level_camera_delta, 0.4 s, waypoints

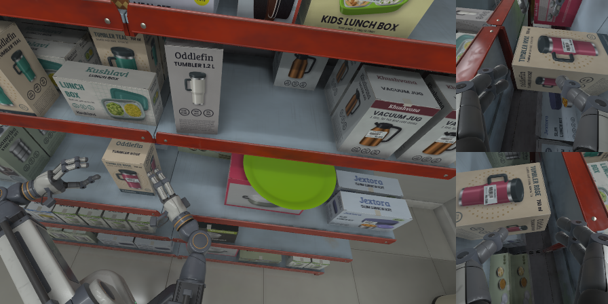R -179 685 379, -63 -7 77, 9 -100 -1, 68, tips 0 -43 145, 12 43 146, -12 42 146. L -396 686 408, 90 -6 44, 7 100 -1, 68, tips 0 43 146, 12 -42 147, -12 -42 147. Camera 869, 7 80 60, 100 -8 0

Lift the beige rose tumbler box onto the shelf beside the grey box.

R501518542500500500501t500500500i500500500m500500500 L508518544501513501501t500500500i500500500m500499500
